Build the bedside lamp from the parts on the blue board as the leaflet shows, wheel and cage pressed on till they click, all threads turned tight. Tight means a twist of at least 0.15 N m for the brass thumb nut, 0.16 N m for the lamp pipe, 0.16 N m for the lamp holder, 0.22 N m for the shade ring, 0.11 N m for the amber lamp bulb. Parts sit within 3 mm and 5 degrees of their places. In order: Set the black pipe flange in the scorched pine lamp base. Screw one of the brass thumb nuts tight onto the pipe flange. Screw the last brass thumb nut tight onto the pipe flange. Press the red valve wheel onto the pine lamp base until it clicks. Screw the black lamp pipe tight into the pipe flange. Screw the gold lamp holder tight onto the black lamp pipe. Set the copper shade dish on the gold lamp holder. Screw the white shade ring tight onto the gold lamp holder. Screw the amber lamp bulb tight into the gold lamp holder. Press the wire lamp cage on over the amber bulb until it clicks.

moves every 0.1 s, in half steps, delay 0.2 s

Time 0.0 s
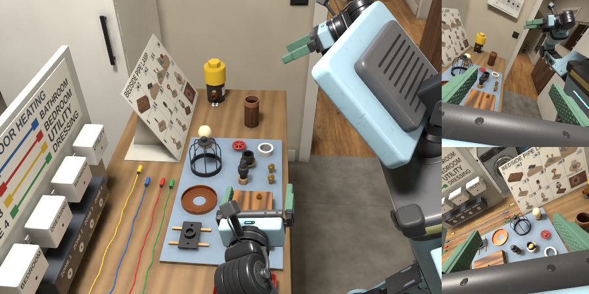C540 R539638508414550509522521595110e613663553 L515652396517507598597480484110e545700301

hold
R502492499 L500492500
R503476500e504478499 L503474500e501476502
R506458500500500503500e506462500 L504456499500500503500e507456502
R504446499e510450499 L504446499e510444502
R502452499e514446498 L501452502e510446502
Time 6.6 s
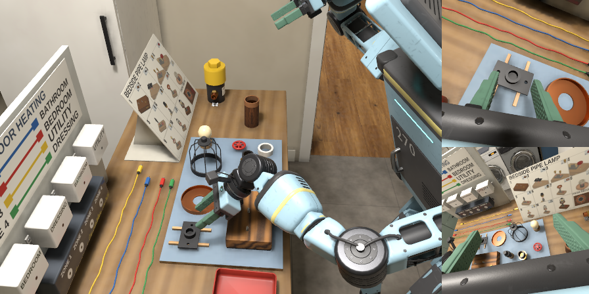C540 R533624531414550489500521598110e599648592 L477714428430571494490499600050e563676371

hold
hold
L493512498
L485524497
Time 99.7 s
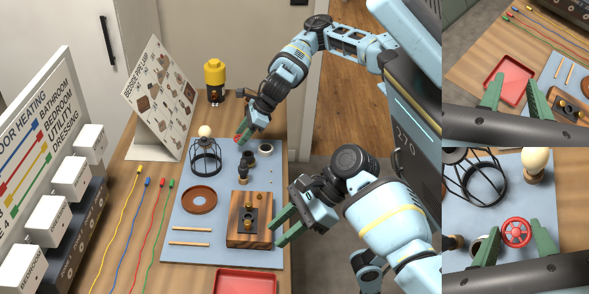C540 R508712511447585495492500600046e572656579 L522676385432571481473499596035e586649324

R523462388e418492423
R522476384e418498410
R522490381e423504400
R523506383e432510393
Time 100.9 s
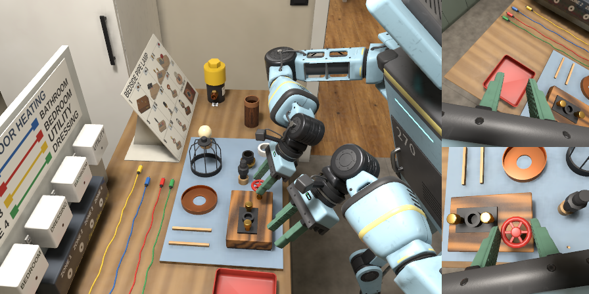C540 R519710455447585495491500600046e540662534 L522676384432571481473499596035e586649324

hold
R500504500
R500510500
hold
R500502500
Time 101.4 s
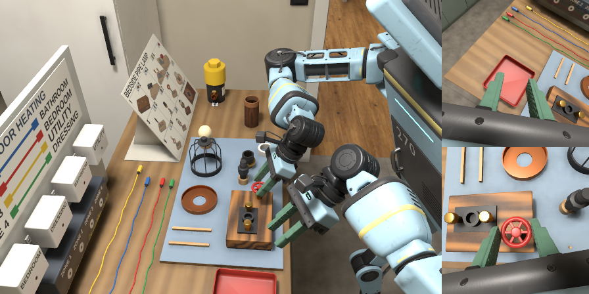C540 R519711455447585495491500600046e541662534 L522676384432571481473499596035e586649324

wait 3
R501502502
R501506502
R500510500
R498510501
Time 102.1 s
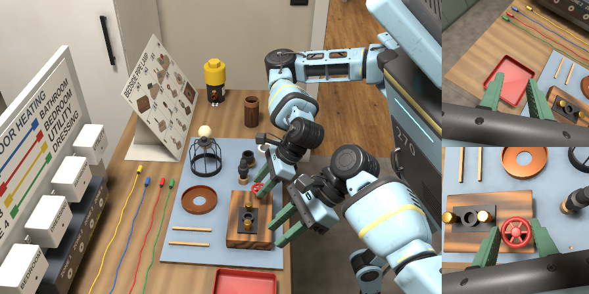C540 R519712455447585495491500600046e541663534 L522676384432571481473499596035e586649324

R500512500
R500512500
R500510500
R500506500
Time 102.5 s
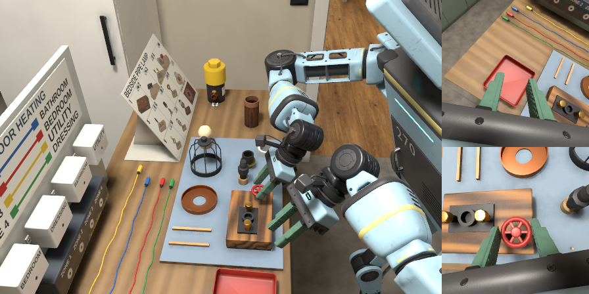C540 R519715455447585495491500600046e541664534 L522676384432571481473499596035e586649324

hold
hold
R500500500500500500500
hold
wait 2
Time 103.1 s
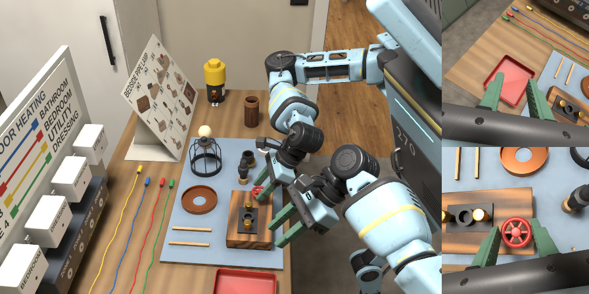C540 R519715455446584495491500600046e541664534 L522676384432571481473499596035e586649324

R500500500500500500510
hold
hold
hold
R500496500
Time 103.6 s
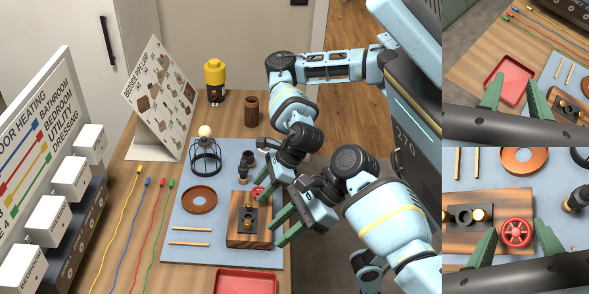C540 R519715455446584495491500600056e541664534 L522676384432571481473499596035e586649324

R497488500
R494482500
R497488500
R500496500
hold
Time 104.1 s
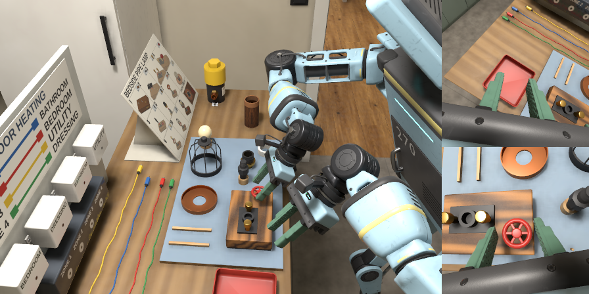C540 R518712455446584495491500600056e541663534 L522676384432571481473499596035e586649324

hold
R500500500499500498474
hold
hold
hold
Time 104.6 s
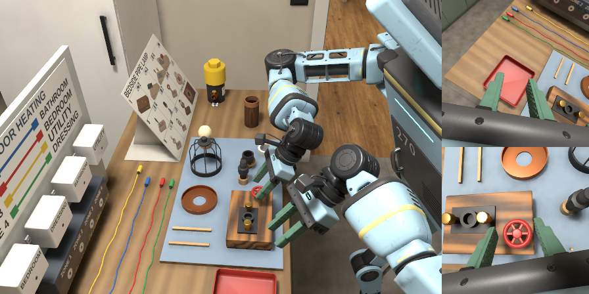C540 R518712455447585495491501600045e541663534 L522676384432571481473499596035e586649324

R500504500
R500510500
R500516500
R500520500
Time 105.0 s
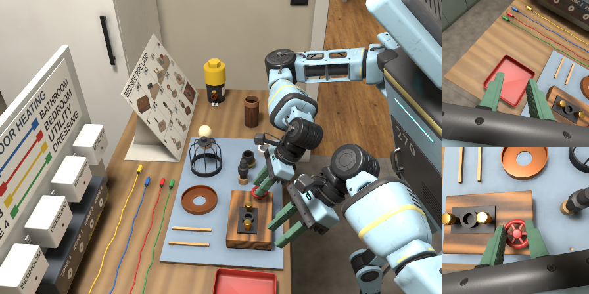C540 R518713455447585495491501600030e541663534 L522676384432571481473499596035e586649324

R500526500502500499500
R500530500
R500532500
R500532500
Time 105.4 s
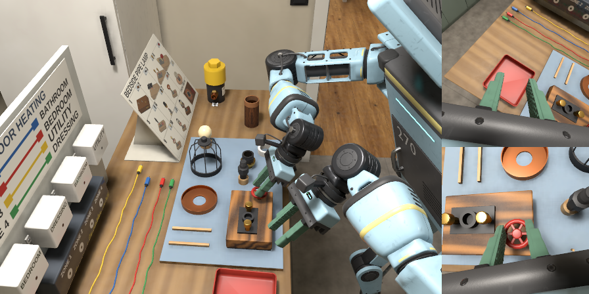C540 R518713455445584495491501600030e541664534 L523676385432571481473499596035e586649324

R500530500
R500520500
R500510500
R500502500
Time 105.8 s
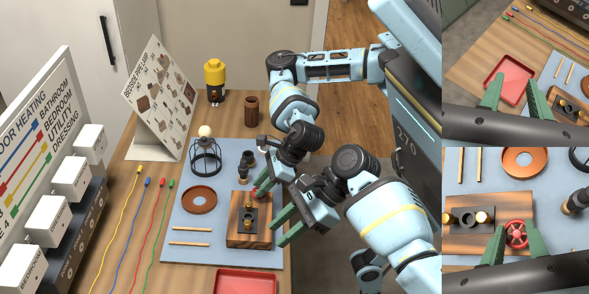C540 R518713455445583495492500600030e541664534 L523676385432571481473499596035e586649324

R500496500
R500494500
hold
hold
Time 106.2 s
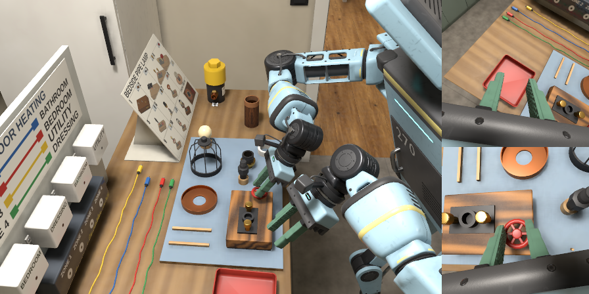C540 R518713455447585495491500600030e541663534 L522676384432571481473499596035e586649324

hold
R500502500500500500526
hold
hold
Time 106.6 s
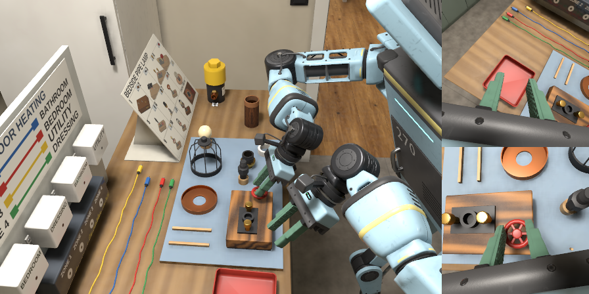C540 R518712455447585495491500600030e541663534 L522676384432571481473499596035e586649324

hold
R500504500
R503514500
R504520502
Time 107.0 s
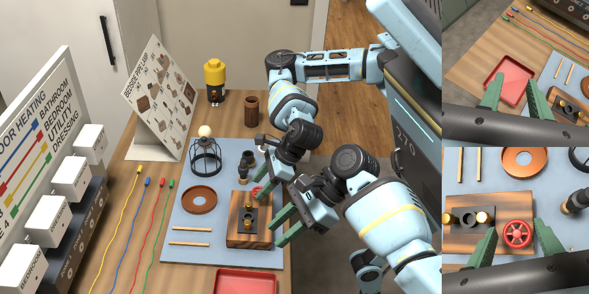C540 R518713455447585495491500600056e541663534 L522676384432571481473499596035e586649324

R503514500
hold
hold
R500500500500500500478
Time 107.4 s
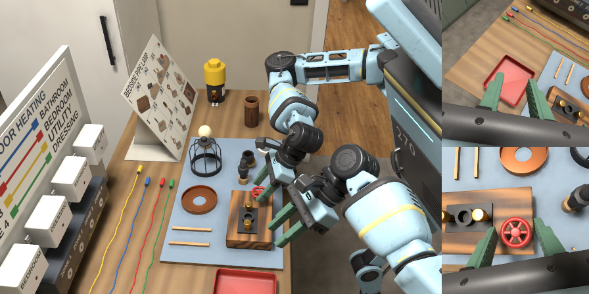C540 R519715455447585495491500600056e541665534 L522676384432571481473499596035e586649324

hold
hold
hold
hold
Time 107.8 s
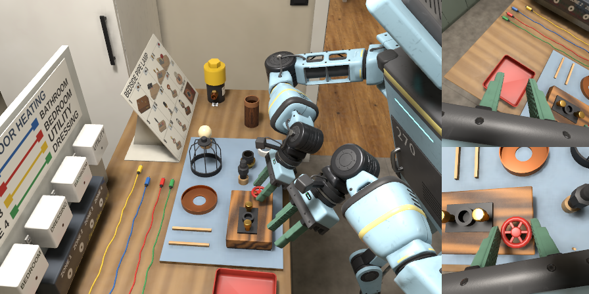C540 R519716455447585495491500600046e541665534 L522676384432571481473499596035e586649324

R500498500
hold
R500496500
hold
hold
R500500500
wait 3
R500500500500500500510
hold
hold
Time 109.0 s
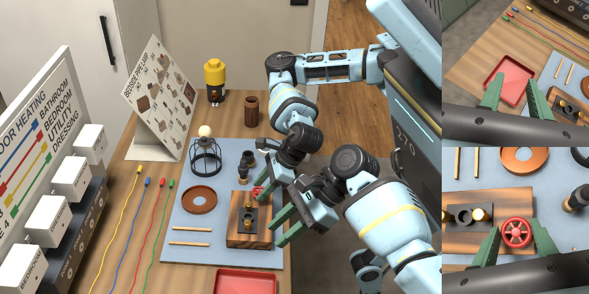C540 R519715455447585495491500600053e541665534 L522676384432571481473499596035e586649324

hold
R503496500
R510478502
R517456504
R516448510502500493500
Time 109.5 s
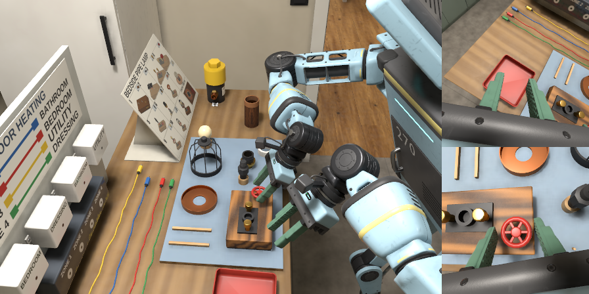C540 R519715455447585495491500600056e541665534 L522676384432571481473499596035e586649324

R511454522503500482500
R486462551504498468500
R464470578506498455500
R452478591505498448500
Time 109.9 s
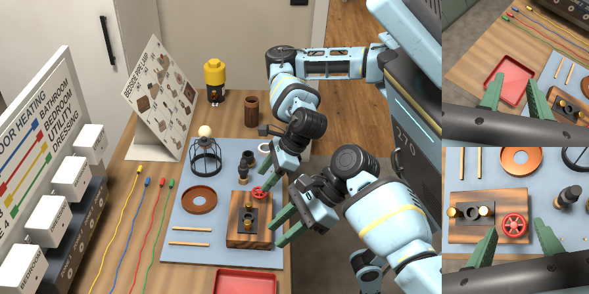C540 R522704459455589496491499600056e542658539 L522676384432571481473499596035e586649324

R452490588504496449500
R462506569502496459500
R477522546502498469500
R488530523503500485500
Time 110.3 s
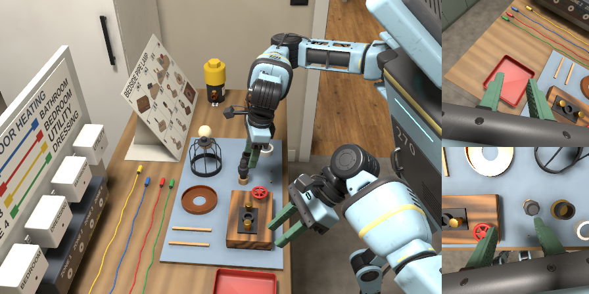C540 R513700475486599499488499599056e545655548 L522676385432571481473499596035e586649324

R495532507502500496500
R498522501
hold
hold
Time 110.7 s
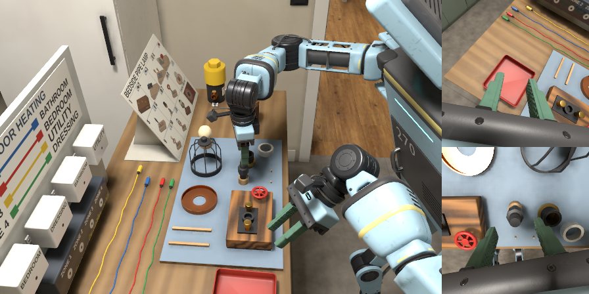C540 R510707482501600500487500599056e546658549 L522676384432571481473499596035e586649324

R502518499500500500496
R503536497
R502548499
R500548500e503514500
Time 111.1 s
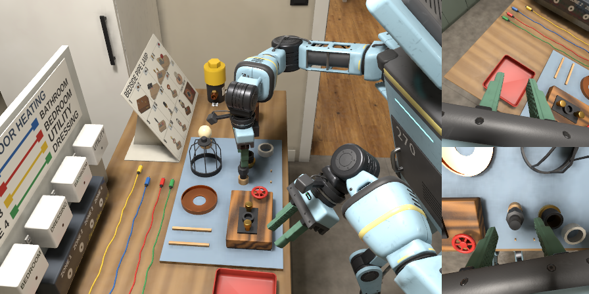C540 R510710482501600500487500599052e546660549 L522676384432571481473499596035e586649324

R500542500501500502500
R500528500
R502516499
hold
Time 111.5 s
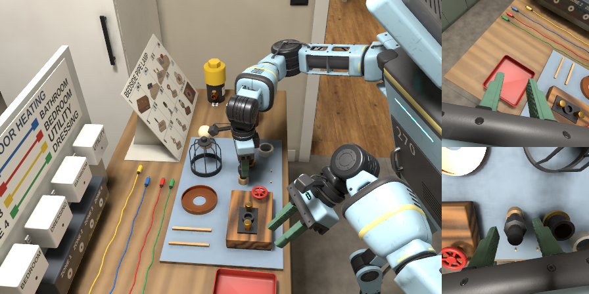C540 R510719481500600501487499599052e547662549 L522676384432571481473499596035e586649324

hold
R498500501500500500468
hold
R498500501
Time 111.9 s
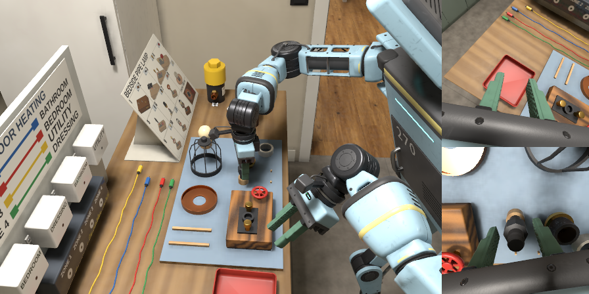C540 R510720481500600500487500599047e547663549 L522676384432571481473499596035e586649324

R498496501
R498478501
R500456497
R501444483500490500500
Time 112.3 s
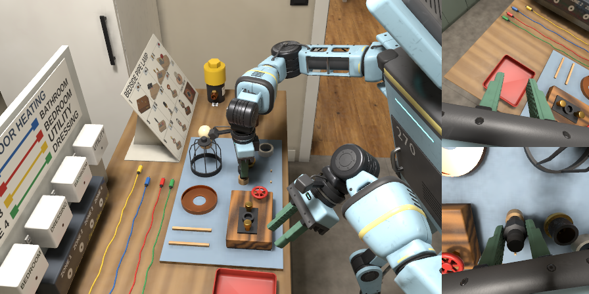C540 R510720482500600501487500599032e547663549 L522676384432571481473499596035e586649324

R503440463500478500500
R502438432499468498500
R502440407499462498500
R503450392500458500500e466470405
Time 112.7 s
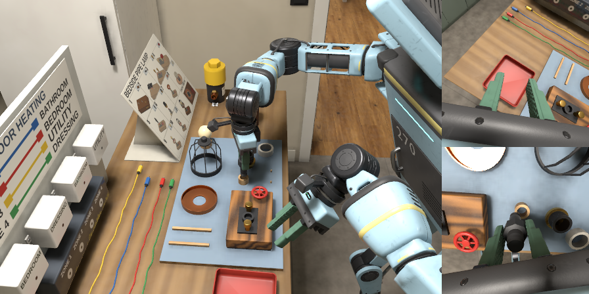C540 R510708476500600500477500597032e545658546 L522676385432571481473499596035e586649324

R504460388500456500500e474472402
R506470387498456501500e481480398
R503482390498458501500e489486398
R503506408500464500500e495498415
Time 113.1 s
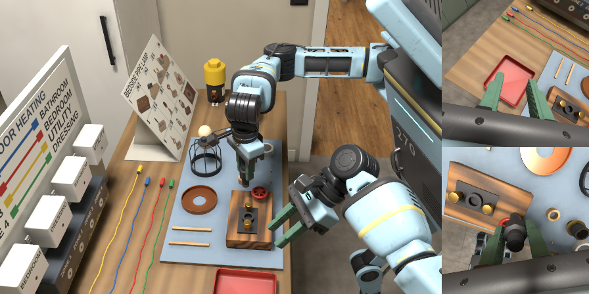C540 R511697453501600500447500585032e538653527 L522676384432571481473499596035e586649324

R502526432498472501500
R500534463498482501500
R501530489498490501500
R500520500
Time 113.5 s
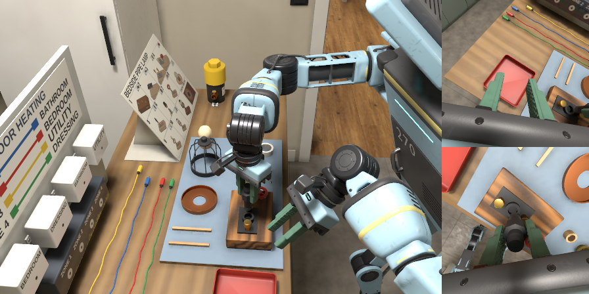C540 R511701434500600500427500568032e537653506 L522676384432571481473499596035e586649324

hold
hold
hold
R501502502
R503506500
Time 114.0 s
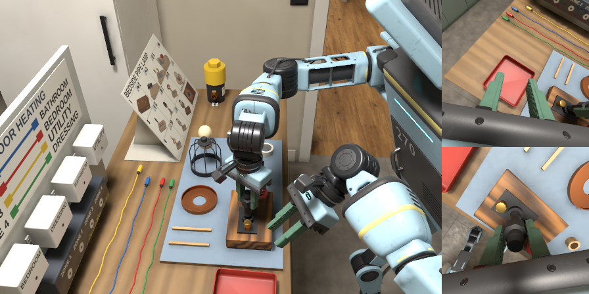C540 R511703434500600499425501567032e537654506 L522676384432571481473499596035e586649324

R502510499
R500510500
R500510500
R500510500
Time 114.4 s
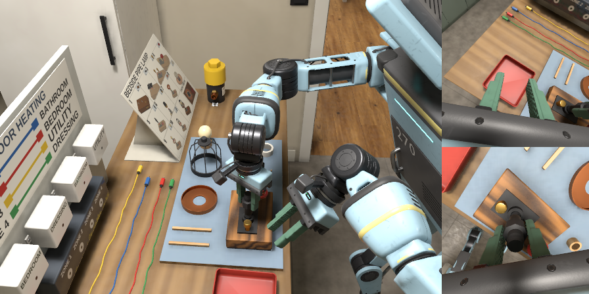C540 R511705434500600499426501567032e537655507 L522676384432571481473499596035e586649324

R500510500
R500508500
hold
hold
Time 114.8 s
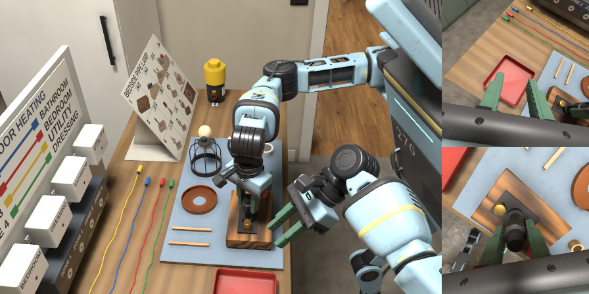C540 R511707434500600500426500567032e537656507 L522676384432571481473499596035e586649324

R500502500502532499500
R500500500502568499500
R500500500502594499500e500500497
R500500500502606499500
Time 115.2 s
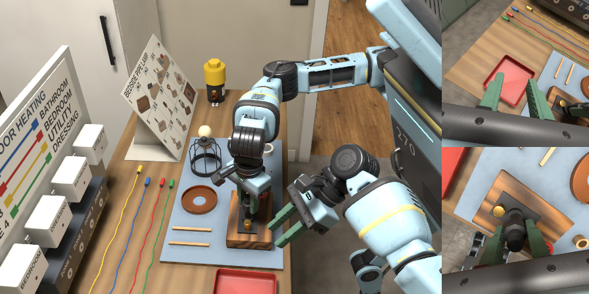C540 R511707434500600500444500583032e537657506 L522676384432571481473499596035e586649324

R500500500502612499500
R500500500500614500500
R502500499500614500500e502502499
R502500499500612500500
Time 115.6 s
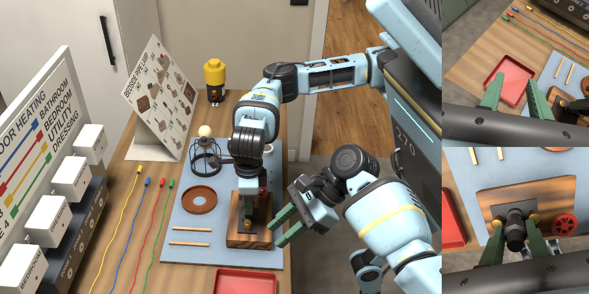C540 R511707434500600500513500599032e537658506 L522676384432571481473499596035e586649324

R500500500500612500500
R500500500500614500500
R500500500500614500500e500504500
R502500499500612500500
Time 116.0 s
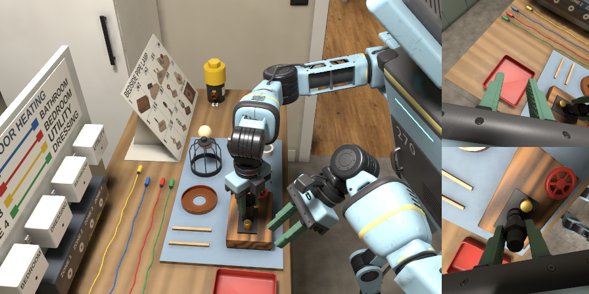C540 R511707434500600500589500545032e537660506 L522676384432571481473499596035e586649324

R502500499500612500500
R500500500500614500500
R500500500500614500500e502506499
R500500500500612500500
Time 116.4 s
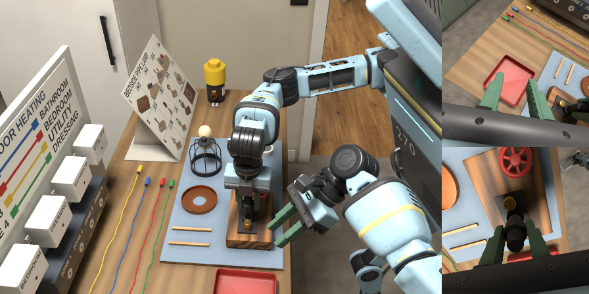C540 R511707434500600500596500473032e537661506 L522676384432571481473499596035e586649324

R500500500500612500500
R500500500500614500500e500510497
R502500499500614500500
R502500499500614500500
